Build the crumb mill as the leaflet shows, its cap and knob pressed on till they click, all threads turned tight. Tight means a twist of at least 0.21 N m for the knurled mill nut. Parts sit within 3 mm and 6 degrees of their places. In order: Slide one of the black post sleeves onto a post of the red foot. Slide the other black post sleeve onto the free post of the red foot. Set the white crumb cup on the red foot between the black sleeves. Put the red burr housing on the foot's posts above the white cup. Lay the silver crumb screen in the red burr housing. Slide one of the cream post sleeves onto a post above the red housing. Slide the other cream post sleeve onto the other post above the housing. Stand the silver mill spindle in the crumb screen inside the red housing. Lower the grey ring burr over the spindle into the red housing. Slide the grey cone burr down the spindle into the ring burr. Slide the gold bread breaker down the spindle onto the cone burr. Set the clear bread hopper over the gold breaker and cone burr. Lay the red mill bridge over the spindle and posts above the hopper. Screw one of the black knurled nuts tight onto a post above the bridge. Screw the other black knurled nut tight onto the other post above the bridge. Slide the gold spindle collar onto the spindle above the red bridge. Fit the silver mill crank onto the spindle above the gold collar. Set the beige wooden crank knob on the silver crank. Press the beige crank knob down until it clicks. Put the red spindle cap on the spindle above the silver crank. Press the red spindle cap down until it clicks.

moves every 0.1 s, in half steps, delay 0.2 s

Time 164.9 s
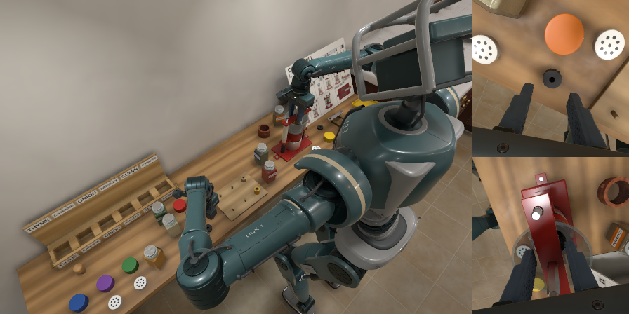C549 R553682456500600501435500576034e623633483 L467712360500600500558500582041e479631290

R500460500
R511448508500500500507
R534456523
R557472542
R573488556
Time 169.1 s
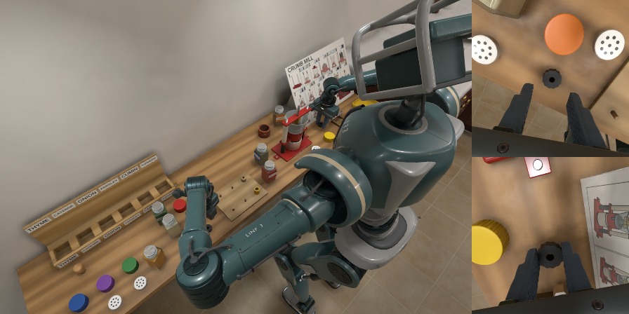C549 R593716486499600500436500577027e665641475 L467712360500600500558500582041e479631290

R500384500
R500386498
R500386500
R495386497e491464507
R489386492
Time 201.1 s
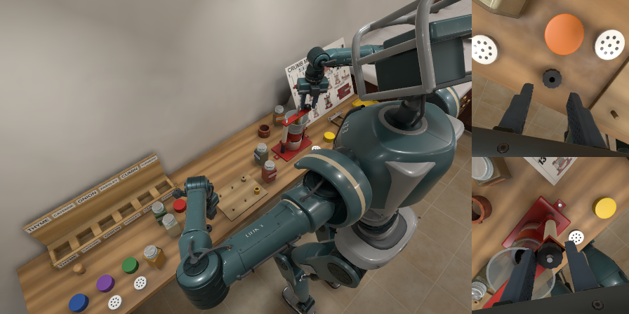C549 R567678468500600500596500528035e641632483 L467712360500600500558500581041e479631290

R500500500502382500500
R500500500500384500500
R500500500500384500500
R500500500500384500500
R500500500500384500500e498492500
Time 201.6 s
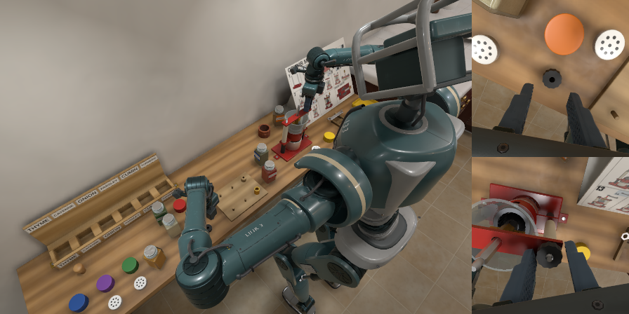C549 R567678468500600501514499599035e641632483 L467712360500600500558500581041e479631290

R500500500500384500500
R500500500500382500500
R500498500500382500500
R500500500500384500500
R500500500500384500500
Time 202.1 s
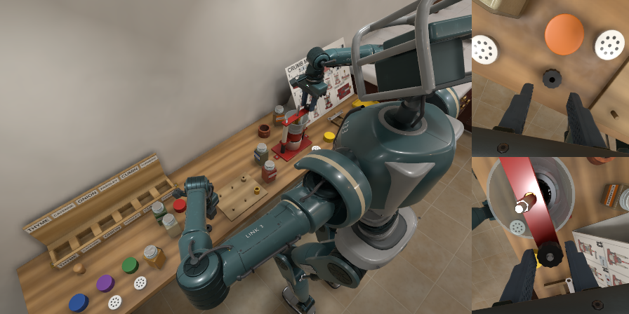C549 R567678468500600500421500561035e641631483 L467712360500600500558500582041e479631289

R500502500500384500500
R500500500500384500500e500498500
R500500500500384500500
R500500500500382500500
R500500500500390500500
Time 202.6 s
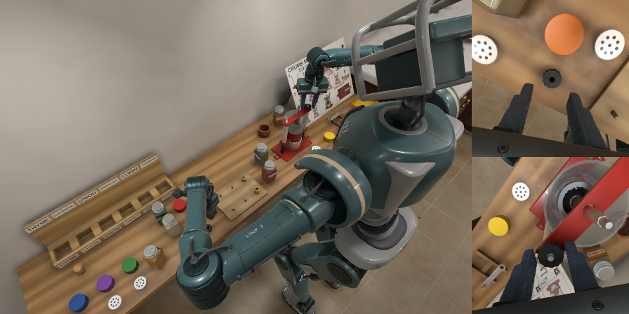C549 R567678468500600500404500473035e641632483 L467712360500600500558500581041e479631290

R500500500500430500500
R500500500500472500500 L500500500
hold
R500500500500500500481
hold
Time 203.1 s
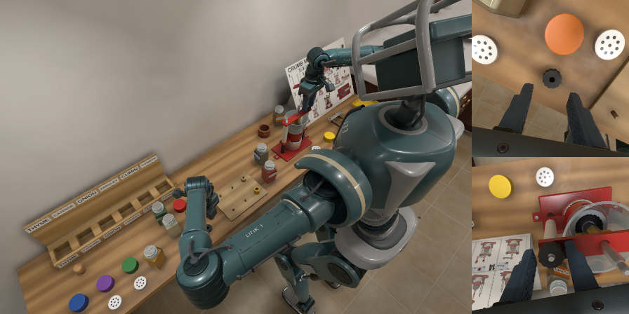C549 R567678468500600500431500428034e641632483 L467712360500600500558500581041e479631290

hold
hold
R502500502500508500500
R502500502500548500500
R502500502500590500500e502494500
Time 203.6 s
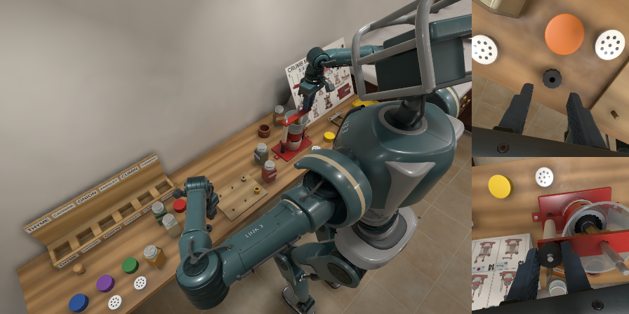C549 R567678468500600500427500431026e641632483 L467712360500600500558500582041e479631290

R502500502500612500500
R502500502500618500500
R502498502500618500500
R502498502500618500500
R502498502500618500500e500494500
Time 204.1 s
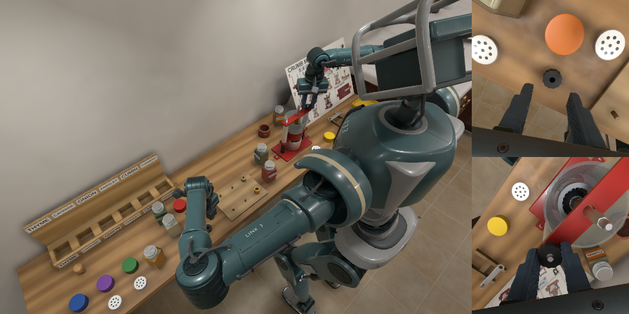C549 R567678468499600500401499513026e641632483 L467712360500600500558500582041e479631290

R502498502500618498500
R502498502500618498500
R500498502500620500500
R500498502500620500500
R500498502500618500500
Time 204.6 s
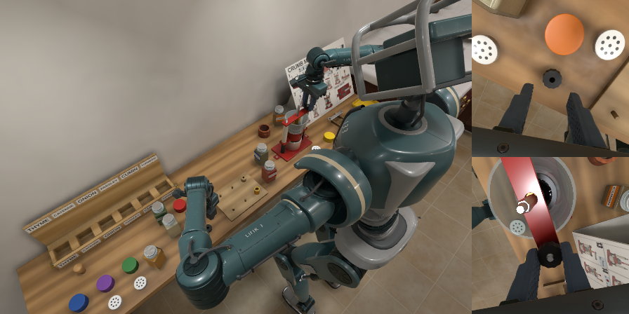C549 R567678468500600500472500596026e641632483 L467712360500600500558500581041e479631290

R500498502500618500500e500494500
R500498502500618500500
R500498502500618500500
R500498502500620500500
R500498502500620500500
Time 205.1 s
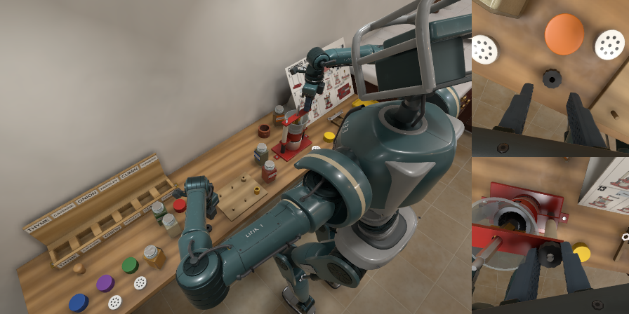C549 R567678468500600500560500580026e641632483 L467712360500600500558500582041e479631290

R500498502500620500500
R502500502500620500500e502494500
R502500502500612500500
R502500500500572498500
R502500500500530498500
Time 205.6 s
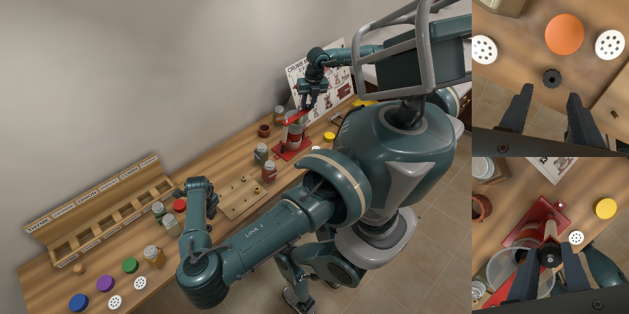C549 R567678468499600500599501483027e641631483 L467712360500600500558500582041e479631290

hold
hold
R502500500500502500510
R502500500500502500509
hold
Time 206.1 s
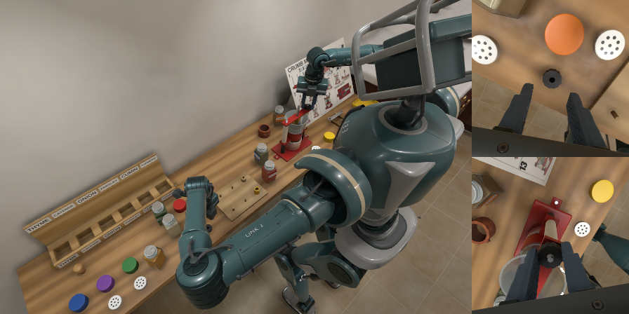C549 R567678468500600500597500477028e641631483 L467712360500600500558500581041e479631290

R498500500
R498496500 L500504500
R500472500 L498522502
R502448502500498500507 L499542504
R509448507500490500500 L499552504
